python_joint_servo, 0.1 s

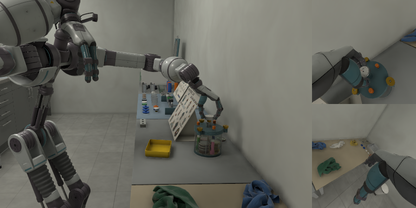R joints 126 81 -72 139 80 -115 90, 459 -386 1298, -1 0 -100, 75 -67 -1, 119, tips 21 -14 152, 30 130 154, 6 130 155. L joints 98 51 -84 101 48 -73 71, 802 256 1010, 0 -1 -100, -96 -26 1, 46, tips 22 -26 154, 34 -92 154, 9 -93 155. Torso joints 504. Base. Camera 953 -1176 1417, -29 93 -24, 95 30 1
right.servo_j([2.204, 1.415, -1.253, 2.425, 1.393, -2.004, 1.566])
right.gripper.move(0.119)
right.move_thumb(0.021, -0.014, 0.152)
right.move_index(0.030, 0.130, 0.154)
right.move_middle(0.006, 0.130, 0.155)
left.servo_j([1.712, 0.892, -1.467, 1.760, 0.842, -1.279, 1.233])
left.gripper.move(0.046)
left.move_thumb(0.022, -0.026, 0.154)
left.move_index(0.034, -0.092, 0.154)
left.move_middle(0.009, -0.093, 0.155)
torso.move(0.504)
base.move(0.000, 0.000, 0.000)

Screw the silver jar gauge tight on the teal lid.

left.servo_j([1.694, 0.770, -1.435, 1.703, 0.764, -1.647, 1.679])
left.gripper.move(0.048)
left.move_thumb(0.022, -0.025, 0.154)
left.move_index(0.034, -0.093, 0.155)
left.move_middle(0.009, -0.095, 0.155)
